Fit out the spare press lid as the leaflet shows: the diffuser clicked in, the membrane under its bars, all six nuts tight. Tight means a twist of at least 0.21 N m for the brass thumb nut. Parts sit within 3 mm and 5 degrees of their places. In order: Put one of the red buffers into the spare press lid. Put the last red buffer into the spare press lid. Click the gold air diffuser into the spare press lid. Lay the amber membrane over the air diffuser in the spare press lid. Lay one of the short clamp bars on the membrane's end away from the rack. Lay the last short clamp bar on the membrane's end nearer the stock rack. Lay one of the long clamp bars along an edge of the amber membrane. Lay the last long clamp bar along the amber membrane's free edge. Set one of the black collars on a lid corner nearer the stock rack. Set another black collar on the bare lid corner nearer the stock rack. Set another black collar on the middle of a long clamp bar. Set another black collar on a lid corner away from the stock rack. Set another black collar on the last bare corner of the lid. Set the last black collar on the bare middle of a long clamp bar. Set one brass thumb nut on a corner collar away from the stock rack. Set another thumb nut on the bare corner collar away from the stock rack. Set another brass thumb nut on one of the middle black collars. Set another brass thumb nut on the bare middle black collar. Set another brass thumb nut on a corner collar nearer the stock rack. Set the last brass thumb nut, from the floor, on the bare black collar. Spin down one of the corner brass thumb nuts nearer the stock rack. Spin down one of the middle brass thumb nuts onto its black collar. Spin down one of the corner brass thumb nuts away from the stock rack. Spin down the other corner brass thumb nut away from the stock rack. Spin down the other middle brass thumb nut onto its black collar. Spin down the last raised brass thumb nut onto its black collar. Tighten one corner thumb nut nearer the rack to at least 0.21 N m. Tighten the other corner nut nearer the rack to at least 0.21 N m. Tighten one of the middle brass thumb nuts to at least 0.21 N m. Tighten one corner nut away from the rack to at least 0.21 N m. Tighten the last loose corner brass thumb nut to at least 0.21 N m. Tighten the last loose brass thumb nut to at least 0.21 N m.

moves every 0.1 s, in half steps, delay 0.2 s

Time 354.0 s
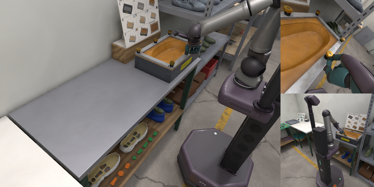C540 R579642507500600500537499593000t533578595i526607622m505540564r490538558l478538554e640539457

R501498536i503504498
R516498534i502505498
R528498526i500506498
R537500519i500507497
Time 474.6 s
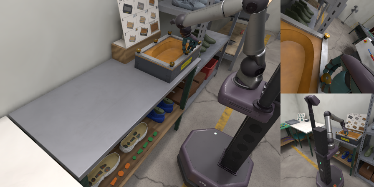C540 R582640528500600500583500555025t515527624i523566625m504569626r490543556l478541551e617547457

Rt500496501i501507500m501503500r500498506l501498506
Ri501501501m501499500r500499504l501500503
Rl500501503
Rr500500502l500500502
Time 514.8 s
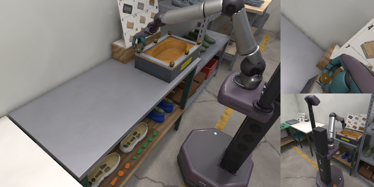C540 R505641522500600499415500553019t512529624i524563625m505563625r490543556l478542551e604555474

R500498497500562500500
R500498497500562500500
R500498497500562500500
R500498497500558500500t516539482i495481492
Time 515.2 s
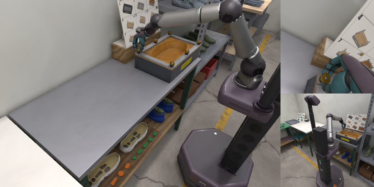C540 R505641522499600499439500579018t511529624i525562625m505563625r490543556l478542551e598559462

R500498497500542500500
hold
R503498500500494500500t518539481
hold
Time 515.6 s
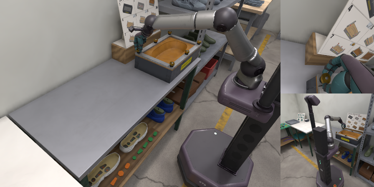C540 R505641522499600500465500594019t509529623i524562625m505564625r490543556l478542551e592566454

Rt519539481
R503498500
hold
Rt513527490i497486495m500487494
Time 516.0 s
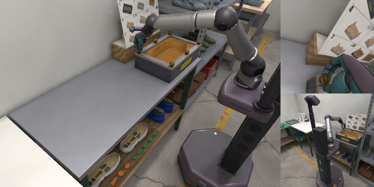C540 R505641522499600500460500592019t510529624i524562625m505564625r490543556l478542551e592565454

Rt503507499i499497499m500497499
R503496500t500499500i500501500m500501500
R503494500t500497500i500503500m500503500
Rt502493500i500506500m500506500r500500501l500500501
R503494500t505490500i500511500m500510500r500500503l500500503
Rt505493500i500508500m500507500r500499503l500499503
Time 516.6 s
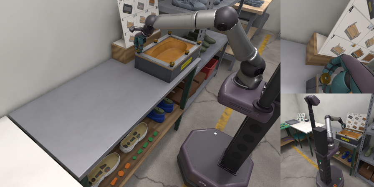C540 R505640522499600500461500592024t509527624i524565625m506566626r490543556l478542551e592565454

Rt503498500i500503500m501502499r500498506l501498505
Rr500498505l501498504
Rt501501501m500499500r500500504l500500503
Rr500500502l500500502
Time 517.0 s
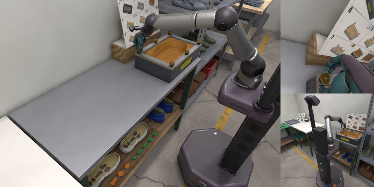C540 R505640522499600499461500592041t514518624i524574625m506575625r490541560l478540555e592565454

Rr500500502l500500502
R504492502500498500500t500502500i500499500m500499500
R509474508500492500500r500500501
R517460520500482500500
R527466532498470501500
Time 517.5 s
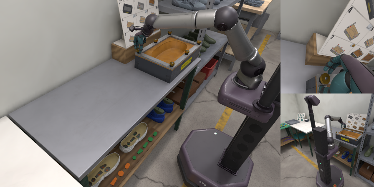C540 R505640522500600500461500592039t515520625i524573625m506573625r490540565l478539559e593565454

R534480542500460500500
R539490548501456502500
R540494550501454502500
R541494552500452500500
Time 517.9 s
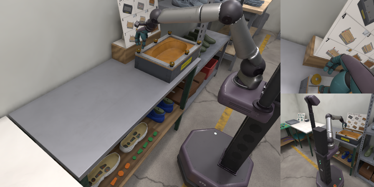C540 R508635527500600499447501585037t515521625i524573625m506573625r490541566l478540559e598559460

R541494552500452500500
R540494553500452500500
R538494551500452503500
R540494553498452501500
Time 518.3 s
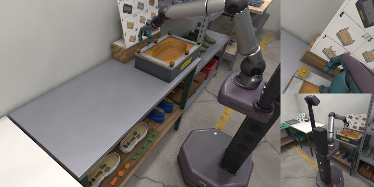C540 R515634536500600499425501566037t515521625i524573625m506573625r490541566l478540559e607553473

R541494552500452503500
R541496552501452502500
R540498550501452502500
R538502551500452500500
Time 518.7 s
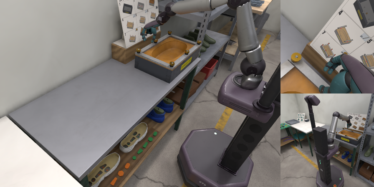C540 R521633545500600499409500541037t515521625i524573625m506573625r490541566l478540559e615551488

R538506551500452500500
R540508550500452500500
R537508547498456501500
R532510541498462501500
